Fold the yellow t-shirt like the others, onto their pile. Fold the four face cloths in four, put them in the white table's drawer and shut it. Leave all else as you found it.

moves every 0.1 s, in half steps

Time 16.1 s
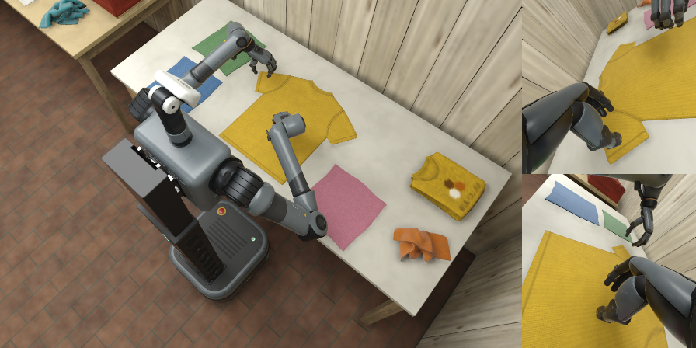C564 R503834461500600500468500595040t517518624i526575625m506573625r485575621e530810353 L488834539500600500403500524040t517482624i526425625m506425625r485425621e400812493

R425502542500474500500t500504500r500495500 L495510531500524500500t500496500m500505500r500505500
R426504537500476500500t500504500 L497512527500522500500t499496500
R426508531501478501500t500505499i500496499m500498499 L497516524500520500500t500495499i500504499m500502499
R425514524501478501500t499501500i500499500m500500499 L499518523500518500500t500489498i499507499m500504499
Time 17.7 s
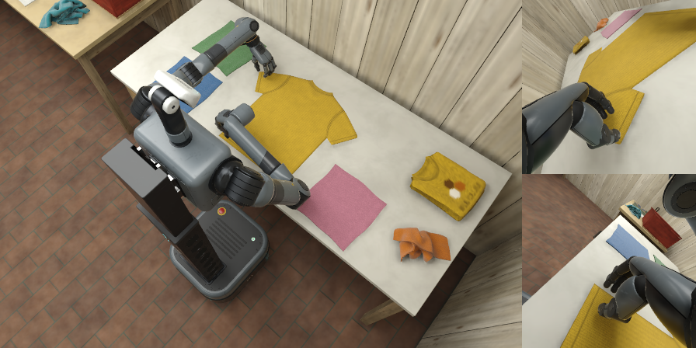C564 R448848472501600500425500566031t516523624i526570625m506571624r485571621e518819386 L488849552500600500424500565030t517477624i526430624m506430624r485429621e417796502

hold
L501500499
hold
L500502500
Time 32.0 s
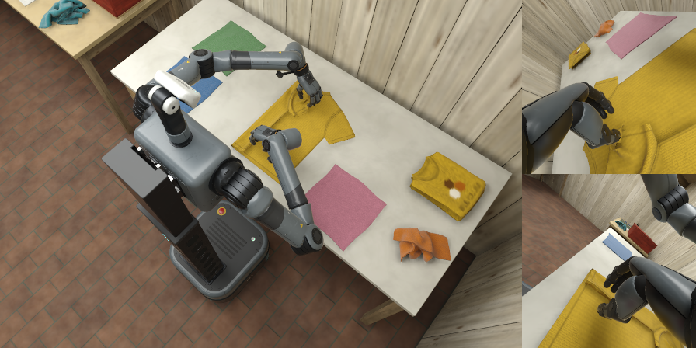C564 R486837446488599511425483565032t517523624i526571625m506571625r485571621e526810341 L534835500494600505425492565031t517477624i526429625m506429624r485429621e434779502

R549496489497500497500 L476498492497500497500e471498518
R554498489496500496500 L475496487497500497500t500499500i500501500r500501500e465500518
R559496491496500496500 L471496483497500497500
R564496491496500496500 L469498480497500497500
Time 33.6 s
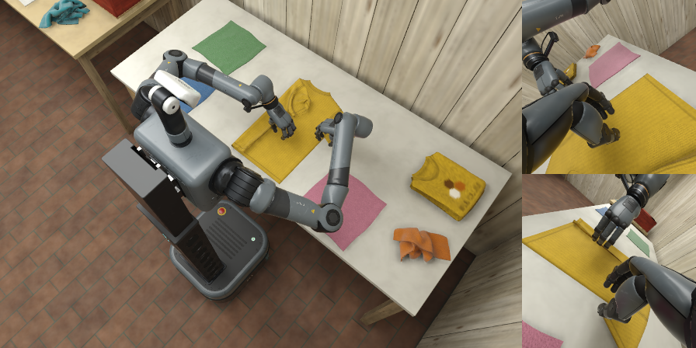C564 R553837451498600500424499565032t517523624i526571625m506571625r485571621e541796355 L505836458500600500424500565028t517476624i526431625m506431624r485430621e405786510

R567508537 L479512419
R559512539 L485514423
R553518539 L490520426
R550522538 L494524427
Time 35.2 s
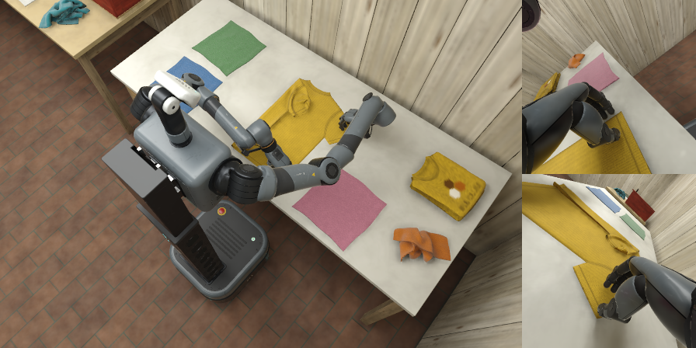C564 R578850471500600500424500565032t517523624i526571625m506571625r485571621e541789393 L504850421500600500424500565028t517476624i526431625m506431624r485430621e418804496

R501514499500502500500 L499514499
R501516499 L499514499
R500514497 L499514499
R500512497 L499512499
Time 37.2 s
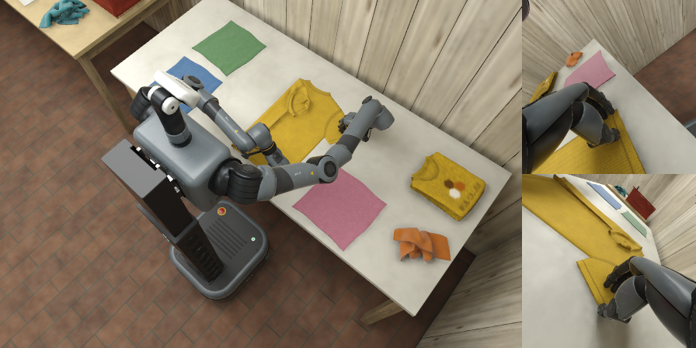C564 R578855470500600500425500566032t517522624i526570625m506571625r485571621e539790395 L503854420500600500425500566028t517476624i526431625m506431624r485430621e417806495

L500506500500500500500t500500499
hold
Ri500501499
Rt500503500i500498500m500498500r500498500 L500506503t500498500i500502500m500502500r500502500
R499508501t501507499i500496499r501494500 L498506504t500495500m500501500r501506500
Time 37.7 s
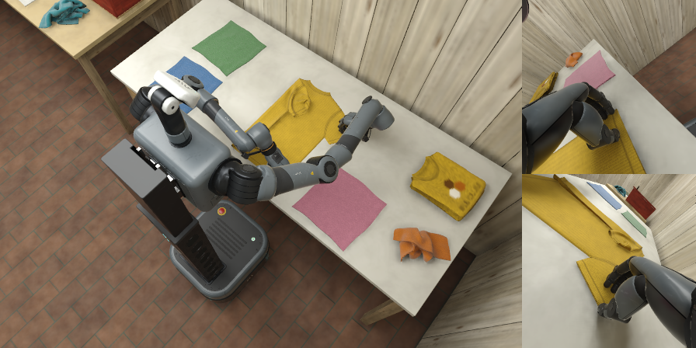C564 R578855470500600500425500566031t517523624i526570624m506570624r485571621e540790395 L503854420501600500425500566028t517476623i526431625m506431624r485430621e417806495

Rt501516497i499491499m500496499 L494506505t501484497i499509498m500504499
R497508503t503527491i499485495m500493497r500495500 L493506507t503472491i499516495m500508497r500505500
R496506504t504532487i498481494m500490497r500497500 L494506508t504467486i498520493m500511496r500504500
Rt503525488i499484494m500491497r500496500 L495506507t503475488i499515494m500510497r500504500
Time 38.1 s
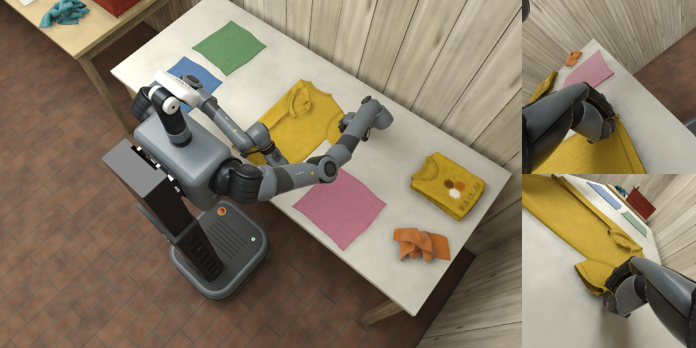C564 R578855471500600500425500566000t518544618i525559622m506563622r486564621e539791395 L502855422500600500425500566000t518457619i525442622m506439622r486437621e415806495

R496504501t502517492i499487496m500493499r500496500 L494504505i499514495m500507498r500504500
R496506501t503517492i499485495m500495499r500496500 L493504504t503480490i499515495m500507498r500503500
R496506504t503517492i499484495m500495499r500497500 L491506505i499516494m500508498r500503500
Rt503519491i499482494m500494499r500496500 L493508507t503478489i499517494m500509498r500503500
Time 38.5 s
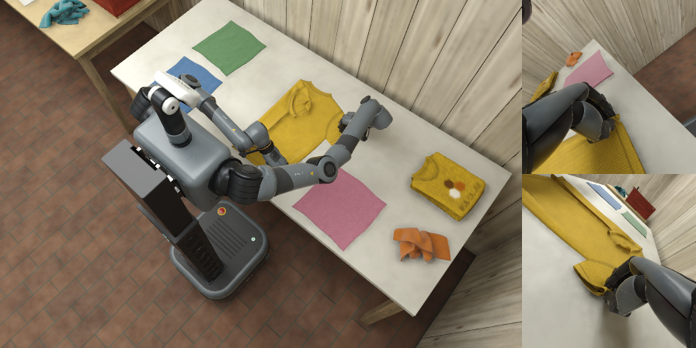C564 R577855472500600500425500566000t518546618i525559623m506558622r486559621e539791395 L501855422501600500425501566000t518457619i525441623m506441623r486441621e414806496

R496508504t503520490m500493498 L494508508i499518493r500503500
R496508504i498481493m500493498r500497500 L492508509t504477488m500509497r500503500
Rt504522489i498480492m500492497r500497500 L492508509t504476487i498519492m500510496r500503500
R497508503
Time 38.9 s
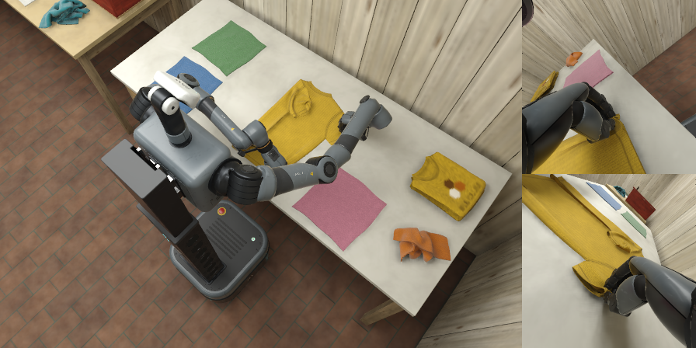C564 R576855472500600500425500566000t517545619i524558624m506557623r487555621e539791395 L500855423501600500425501566000t518457620i525442623m506442623r487445621e412805497

Rt504523488m500492497r500498500 Lt504475487i498520492
Rt504524488i498480491r500498500 Lr500501500
Ri498479491m500491496 Lm500510496r500501500
Rt505524487 L498508504t504474487
Rt505524487r500499500 Lt504474486i498520491r500501500
Rm500490496 Li498521491m500511495r500502500
Lt504473486
Ri498478491r500499500
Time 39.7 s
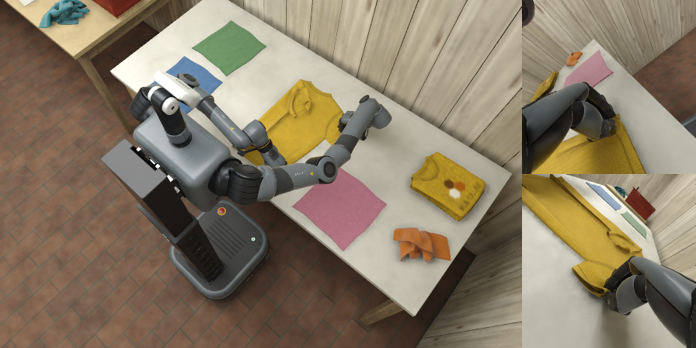C564 R576855472500600500425500566000t517546620i524558624m506556624r487553621e539791395 L500854423501600500425501566000t518457620i525442624m506442624r487447621e412805497

R500508500t505525486i498478490
R497500503499500499500 L498506504t504473485i498522490m500512495r500501500
R494490505497500497500t505526486i498478490m500490495r500499500 L498504504500500500500
R494478508497500497500 L497500505499500499500
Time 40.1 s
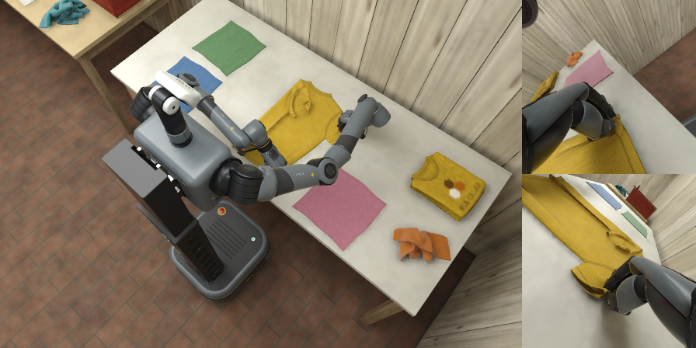C564 R575854473501600499425502566000t516546620i524558625m506556624r487552621e539792394 L500854424501600499425502566000t518457621i525441624m506443624r487448621e412805497

R492470509497500497500 L494496505497500497500t504472485
R488466511497500497500 L496494504496500496500
R487466512497498497500 L496492504496498496500i498523490r500501500
R484464515497498497500i498477489 L496490504496498496500
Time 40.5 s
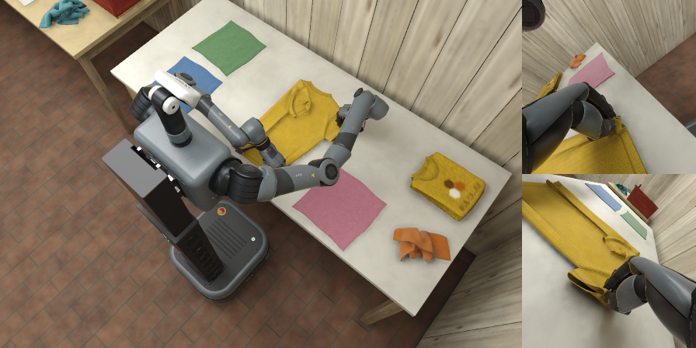C564 R573847475504600497424505565000t516546620i524558625m506556624r487551621e540791393 L499853425504600496424505565000t517457621i525442625m506443625r487448621e409805498

R481462517497500497500 L496490504496500496500
R478462520497500497500 L494490505495500494500m500512494r500501500
R475464523496500496500 L491490505495500494500
R469464525496500496500 L491490508495500494500t505471484
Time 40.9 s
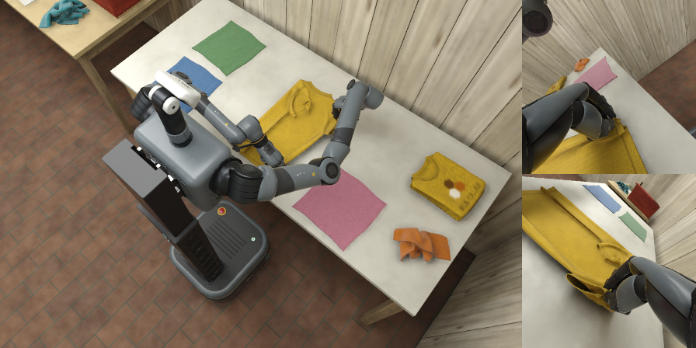C564 R569839479506600495425508565000t516546620i524558625m506556624r487551621e541790393 L498851425508599493425510565000t516457621i524443625m506443624r487449621e405805499

R466466528496500496500 L491490508495500494500i498522490
R464466532496500496500 L490490509493500493500
R461470535496500496500 L490490509493500493500
R458474537496500496500 L488494511495500494500
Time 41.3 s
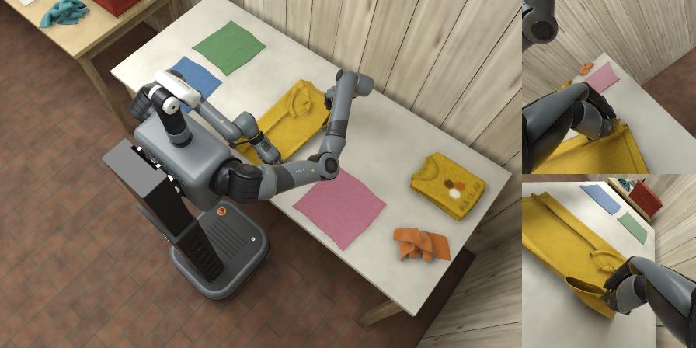C564 R560832486510599491425513565000t516546620i524558625m506556624r487551621e540788397 L496848428514598488426518564000t516457621i524444625m506443624r487449621e399804500

R457478539496500496500 L487494509495500494500m500512494r500501500
R454482538496500496500 L488494511493500493500
R454488538496500496500 L488496511493500493500
R452494540496500496500 L488498511493500493500
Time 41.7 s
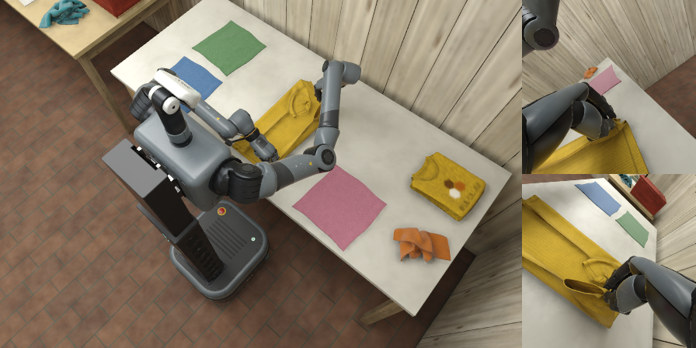C564 R551828495514598488426518565000t516546620i524558625m506556624r487551621e537786403 L493847430519597484427525563000t516457621i524444625m506443624r487450621e393802501

R452502540496500496500 L488500511493500493500
R455506540496500496500 L487500512493500493500
R457510539496500496500 L488502511493500493500
R458512537496500496500 L490502509493500493500
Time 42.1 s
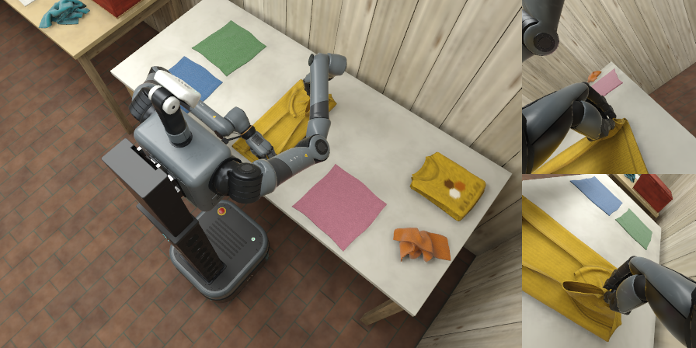C564 R541830503517597485427523564000t516546620i524558625m506556624r487551621e533785411 L491847432524595479428532562000t516456621i524444625m506443624r487450621e386800502

R460520533496500496500 L490504509493500493500
R463524530496500496500 L490506509493500493500
R466528528496500496500 L491508508495500494500
R469528528498500494500 L491508508495500494500
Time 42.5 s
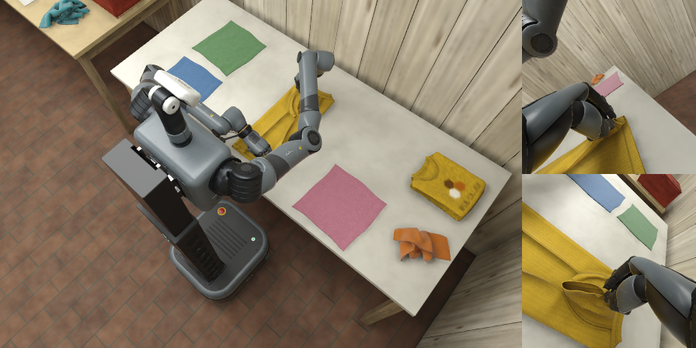C564 R533835510520596482428527563000t516546620i524558625m506556624r487551621e527784418 L489848434529592475430538560000t516456621i524444625m506443624r487450621e382798502

R472532525 L493508507495500494500
R476532521497500497500 L494508505495500494500
R479532516496500496500 L494508505495500494500
R482532513 L496508504495500494500
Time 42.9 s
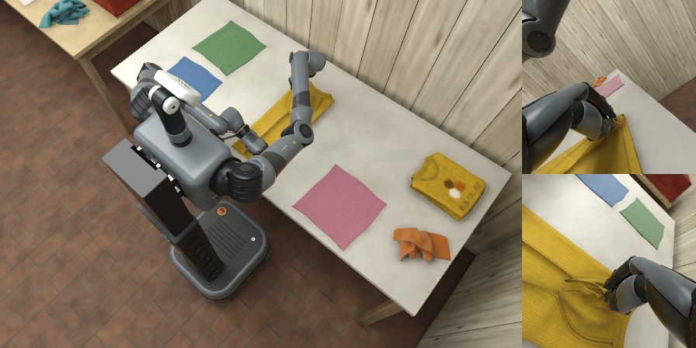C564 R529842514523595480428531563000t516546620i524558625m506556624r487551621e520784424 L488850435533590471432544559000t516456621i524444625m506443624r487450621e380796503

R485532513497498497500 L496508504496500496500
R487528512497500497500 L497508503496500496500
R487526509497500497500 L497506503496500496500
R491526508 L497506503497500497500
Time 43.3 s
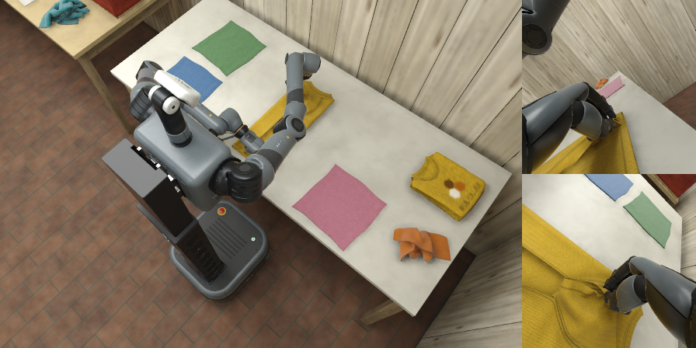C564 R526847516525594478429533562000t516546620i524558625m506556624r487551621e514783429 L487851435536588469433548557000t516456621i524444625m506443624r487450621e379794504

R494522505500500497500 L499506501497500497500
R497514503500500497500
hold
L499500499
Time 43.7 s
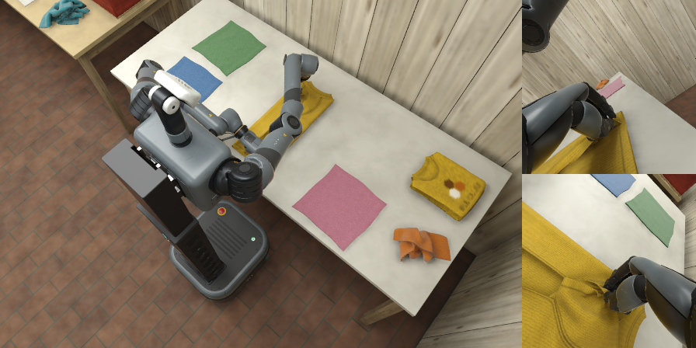C564 R525850517526594478429534562000t516546620i524558625m506556624r487551621e510782431 L487852436537587468434549557000t516456621i524444625m506443624r487450621e379794504

hold
hold
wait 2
R496500501i498477490 L499498501
R493498504t504518492i499483493m500493497r500502500 L496496504t504480490i499516493m500509496r500498500
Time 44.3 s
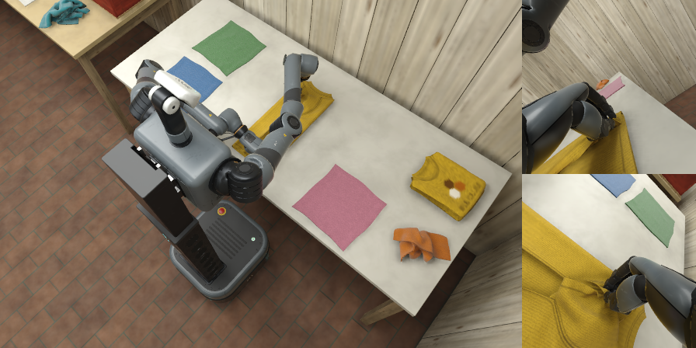C564 R525850517526594478429534562000t516546620i524558625m506556624r487551621e510782431 L487852436537587468434549557000t516456621i524444625m506443624r487450621e379793504

R490498506t502498500i500497497m500502499r499509500 L494494505t502499499i500502498m500499499r499489500
R485500510499500501500t501479503i501512499m500513500r498517501 L491494505t501518503i501487500m500487500r499484500
R480504510499498501500t501475503i501513499m500515500r499514500e457464533 L490494506t501522503i501485500m500485500r498481501
R485498510500500500500t500476503i501514501m500513501r499509500e459460529 L491494508t501523502i501484500m500486500r499488500
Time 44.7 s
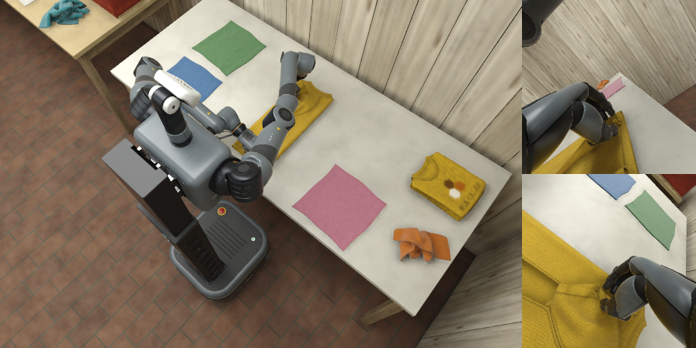C564 R522851519526594477428534561025t517527623i525568624m506569624r486566621e504778435 L485851437537587468434549557024t517473623i525432624m506431624r486433622e378791505

R497494508t499490501i501506501m500505501r499506500e474474515 Lt500510500i501494500m500495500
Rt499498500i500501500e491490505 L500498500t500502500
R501500499500500500500t500502500i500499500m500499500 Lm500501500
Re499500499 Li500501500
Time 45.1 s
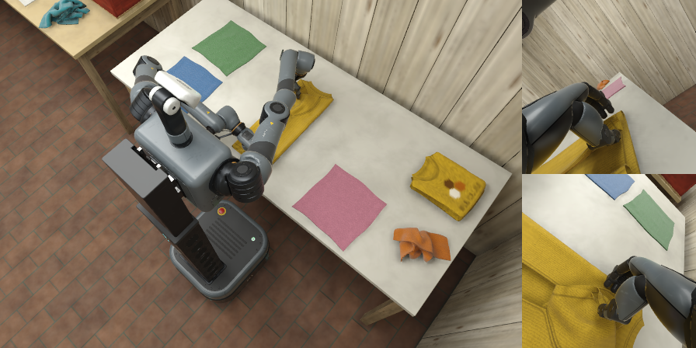C564 R522850520526594477429534561033t517522623i526571624m506571625r485571621e501774438 L485850438537587468434549557033t517478623i526429624m506429624r485429621e377790506

hold
hold
hold
hold
R491496508503500500500e526504490 L494498505501500501500
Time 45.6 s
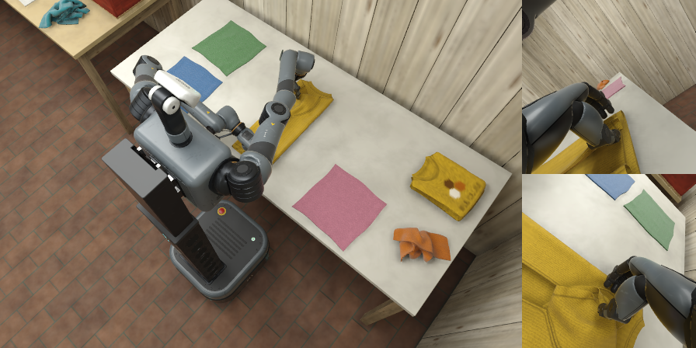C564 R522850520526594477429534561032t517523623i526571625m506571624r485571621e501775437 L485850438537587468434549557032t517478624i526429624m506429624r485429621e378789506

R481494514505500503500e514500495 L488494511504500504500
R475494514505500506500e481492509 L484490515505500506500
R472490517507500507500e488496508 L482488516505500506500
R479486516507500507500e532506485 L479486519507500507500
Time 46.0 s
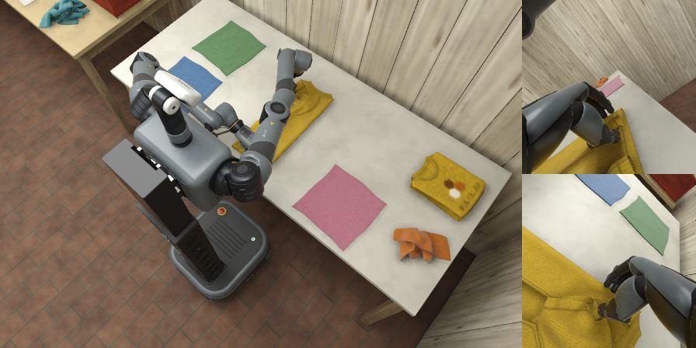C564 R517849523523596481428529563032t517523623i526571625m506571624r485571621e501774437 L481849441534589471432545558032t517478624i526429624m506429624r485429621e375785507

R488484505508502509500e571514469 L480484520508498509500
R496480496508504509500e576516462 L483480520508498509500
R499476490508504509500 L484478525508496512500
R498472489507506507500 L484480530509496513500
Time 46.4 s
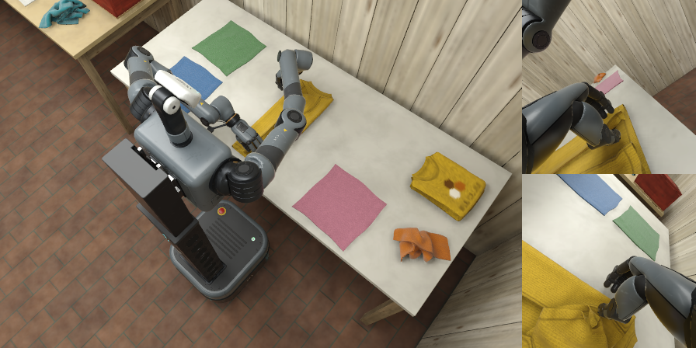C564 R515845523516598486428522566032t517523623i526571625m506571624r485571621e515777430 L477845446528593477428536559032t517478624i526429624m506429624r485429621e372778508

R498470489507506507500 L487478530509496513500e510436518
R501468486508504506500 L493476531508496512500e531406526
R505470482507504507500 L495476531506496510500e540398524
R510468481505504506500e535508467 L497478530506496510500e536406513
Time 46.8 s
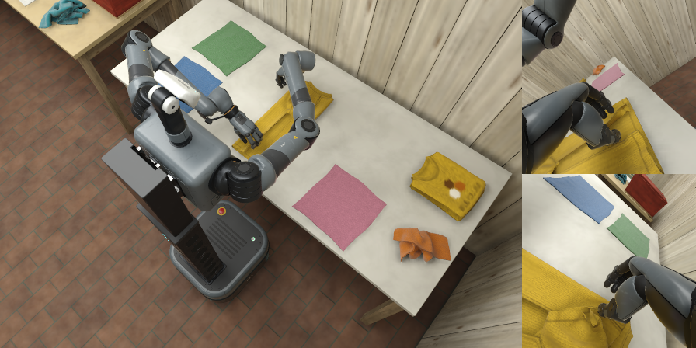C564 R514838520511599491429515569032t517523623i526571625m506571624r485571621e526778422 L475840453520596483424526559032t517478624i526429624m506429624r485429621e376761512

R508470479505504506500e530508468 L498478528506496510500e532418503
R507472481505504506500 L498480525505496509500e527432500
R509474484504502504500 L500482521505498506500e524444497
R506484489 L502490514504498504500
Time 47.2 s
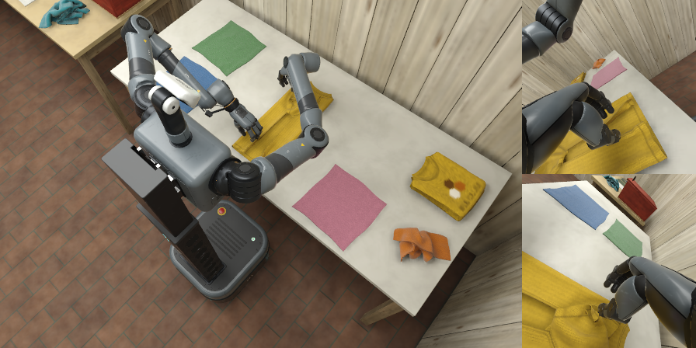C564 R516833516508600494431510571032t517523623i526571625m506571624r485571621e532779415 L474837458515598487421519558032t517478624i526429624m506429624r485429621e381746512

hold
L499500501
hold
hold
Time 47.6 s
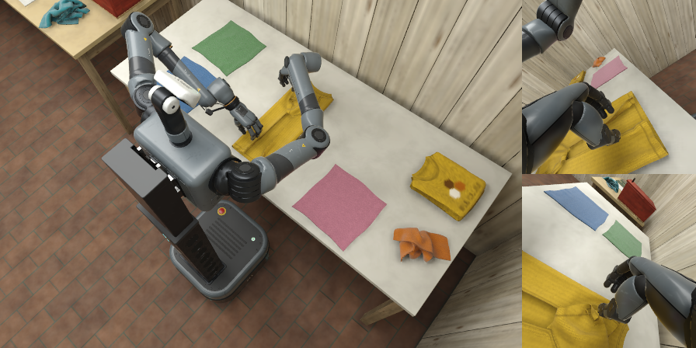C564 R516832516507600494431509571032t517523623i526571625m506571624r485571621e533779415 L474836459513598488420518558032t517478624i526429624m506429624r485429621e382744512

R501494499 L501494499
R501480499e501482499 L501480499e503478500
R500462500e501464499 L500464500e501462499
R499448499e501456499 L499450499e500448497
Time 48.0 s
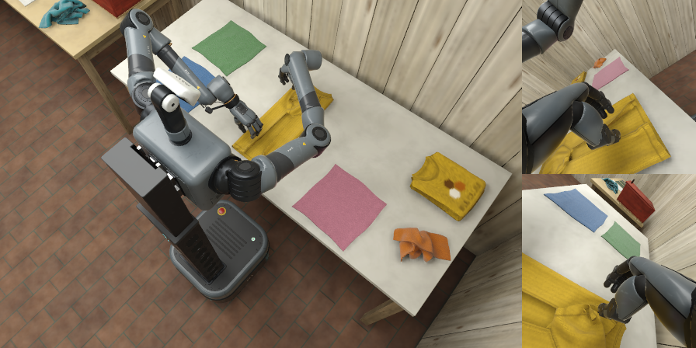C564 R517827516507600494431509571032t517523623i526571625m506571624r485571621e533775415 L474831459513598489420518558032t517478624i526429624m506429624r485429621e382740512

R499454499e501460499 L499454499e500454500
R500460500e500460500 L500460500e500460500
R500466500e500464500 L500464500e500464500
R500466500e500466500 L500466500e500464500
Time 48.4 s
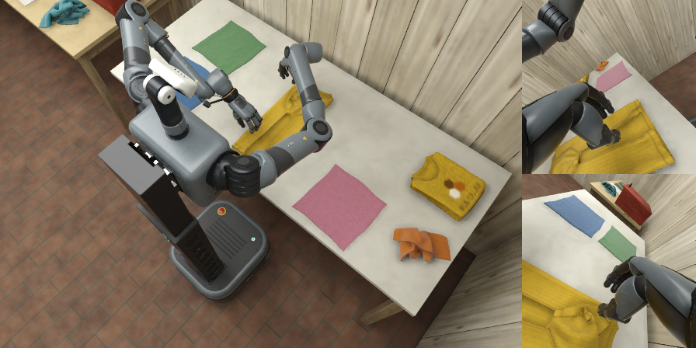C564 R516818516507600494431509571032t517523623i526571625m506571624r485571621e533766415 L474822459513598489420518558032t517478624i526429624m506429624r485429621e382730512

R500464500e501466499 L500464500e500464500
R500468500e500466500 L500468500e501468501
R500468500e499466499 L499468499e501468501
R500474500e499468499 L500474500e500476503
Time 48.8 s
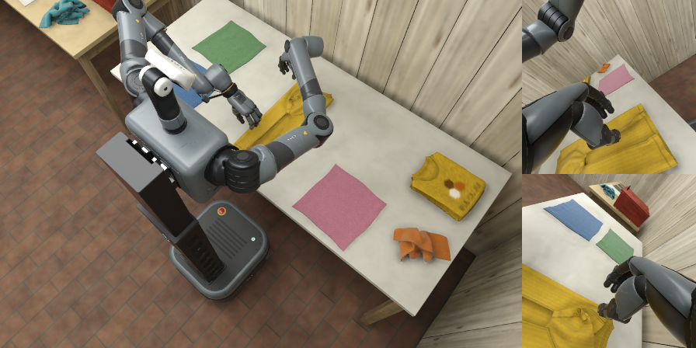C564 R516811516507600494431509571032t517523623i526571625m506571624r485571621e533759415 L474815459513598489420518558032t517478624i526429624m506429624r485429621e382723512

Re499480499 L500486500e500490503
Le501500501
hold
hold
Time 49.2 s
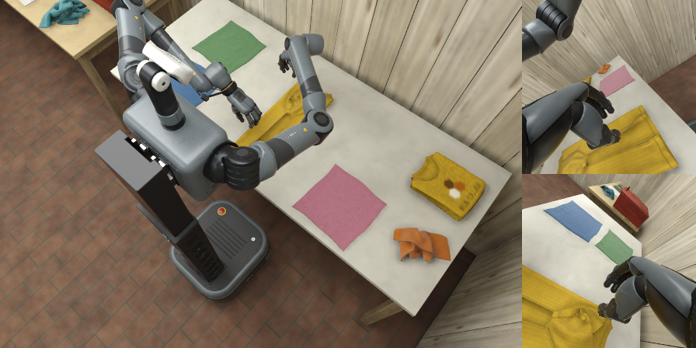C564 R516810516507600494430509571032t517523623i526571625m506571624r485571621e533756415 L474813459513598489420518558032t517478624i526429624m506429624r485429621e382722512

hold
R511498479501506501500 L498504510501496501500
R522498459503512500500 L496508520503488503500
R529502445503516500500 L496510525502484506500
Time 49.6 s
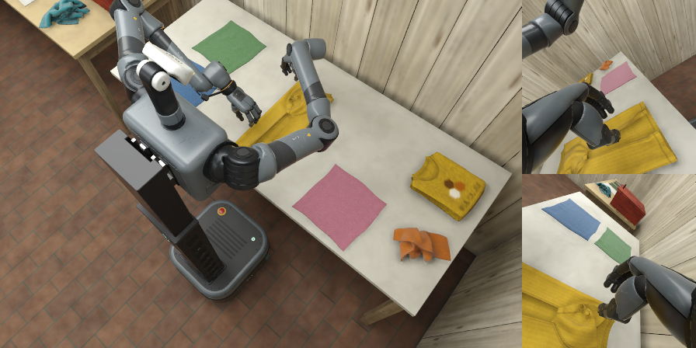C564 R519810510507600495435508575032t517523623i526571625m506571624r485571621e536757409 L473815462512599490417516553032t517478624i526429624m506429624r485429621e380723512

R528502438503518503500 L494512524502482506500
R529504434503520503500 L494514527502482506500
R528506429503522503500 L491516526502480506500
R526510426503522503500 L491518526504478507500
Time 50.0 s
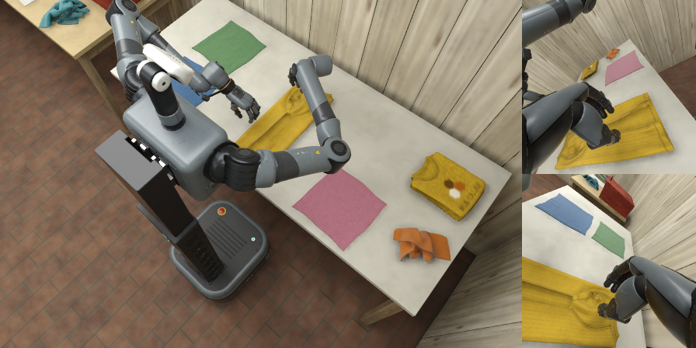C564 R525811496504600497447505585032t517523623i526571625m506571624r485571621e544760392 L472818468509599493409511541032t517478624i526429624m506429624r485429621e375727511

R523512423503524503500 L490520522504476507500
R517514423503524503500 L492520518504474507500
R507516424503526503500 L493522517505474509500
R496520429503528503500e504500417 L494522514505472509500
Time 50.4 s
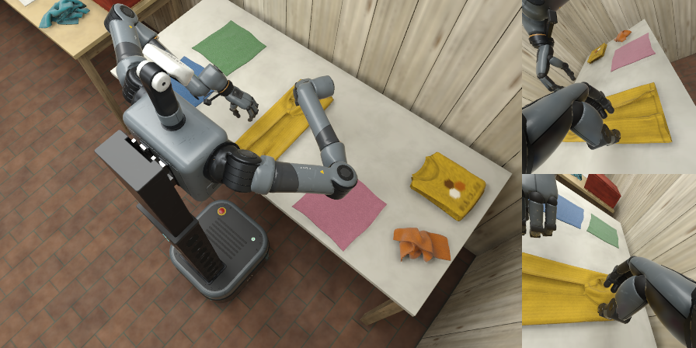C564 R528814479502600499464501593032t517523623i526571625m506571624r485571621e547762372 L470822472503600498403504523032t517478624i526429624m506429624r485429621e372734510

R484522434503528503500 L494524508504472507500
R470524439501528501500 L496526501504470504500
R458528444501530501500 L495526494503470503500
R451534442499532501500 L492526485501470501500
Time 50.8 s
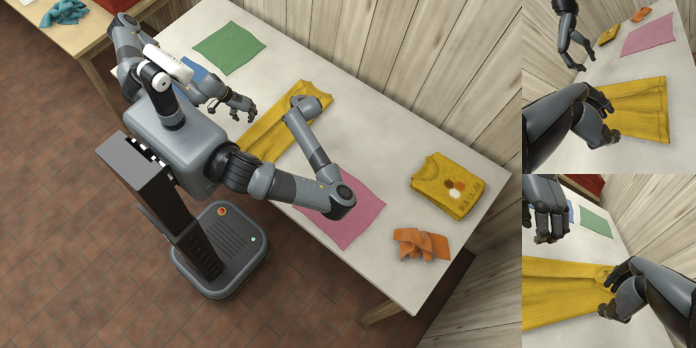C564 R522819468500600501483499599032t517523623i526571625m506571624r485571621e546764356 L469827472500600500400500504032t517478624i526429624m506429624r485429621e371743510

R448536439499530501500 L489526478501470501500
R446540439500530500500 L487526474500470500500
R447544437500530500500 L486526472500470500500
R450546440499528499500 L486526472501472499500
